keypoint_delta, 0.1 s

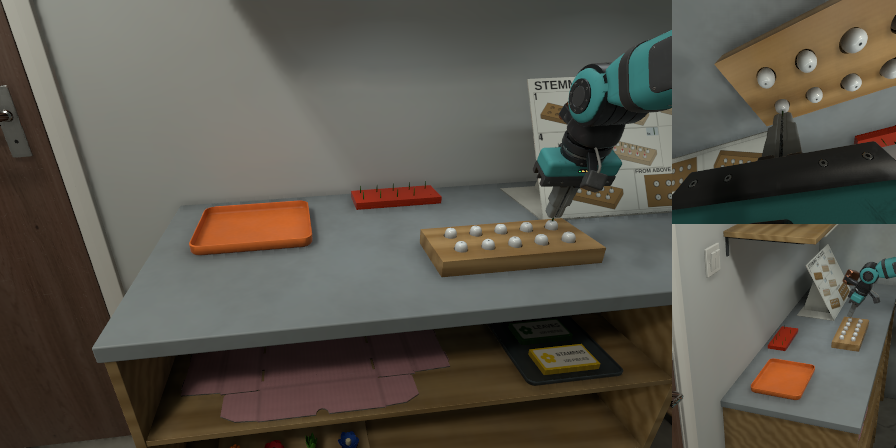R 386 299 659, 2 94 34, -100 0 5, 1. Camera 1155, -1 43 90, 100 3 0

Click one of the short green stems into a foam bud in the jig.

R500506500496500500505500500
